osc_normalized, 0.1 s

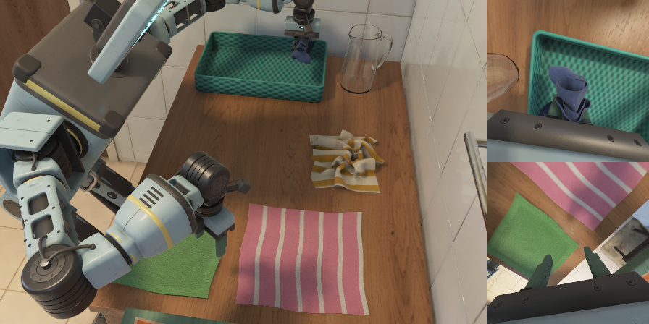R 455 -268 151, -1 0 -100, 86 -51 -1, 60. L 509 566 131, 0 -1 -100, -100 -9 0, 16. Base. Camera 688 -876 1021, -18 69 -70, 97 25 0

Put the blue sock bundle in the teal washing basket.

[0.000, 0.000, 0.000, 0.000, 0.000, 0.000, -0.09, -0.008, 0.154, 0.012, 0.002, 0.001, 0.005, 0.86, 0.000, 0.000, 0.000]
